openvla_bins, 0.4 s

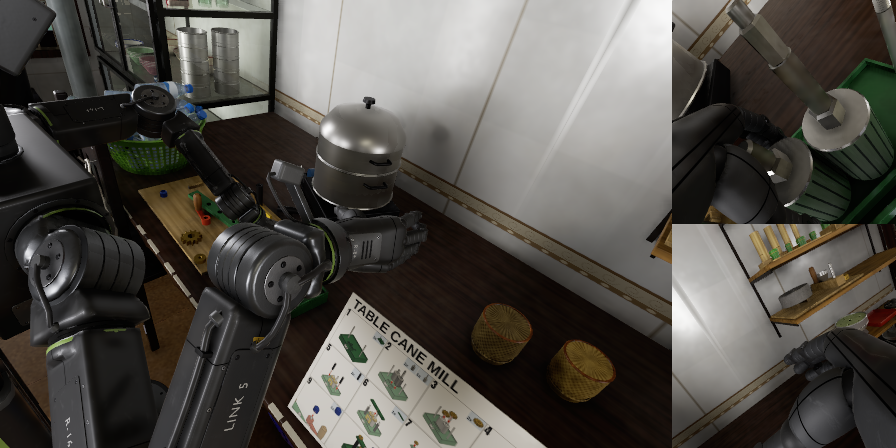R 54 -11 461, 12 -27 95, 99 12 -9, 81, tips 13 -10 103, 18 89 104, 3 90 105, -11 90 102, -24 88 86. L -166 78 969, -13 80 58, -87 18 -45, 62, tips 13 -2 104, 20 -76 106, 6 -76 106, -8 -34 55, -18 -33 50. Base. Camera 752, 14 -79 -59

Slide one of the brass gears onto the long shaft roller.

128 128 128 128 128 128 255 128 128 128 128 128 128 128 128 128 128 128 128 128 128 128 127 91 113 124 123 120 194 128 128 128 128 128 128 128 128 128 128 128 128 128 128 128 128 128 128
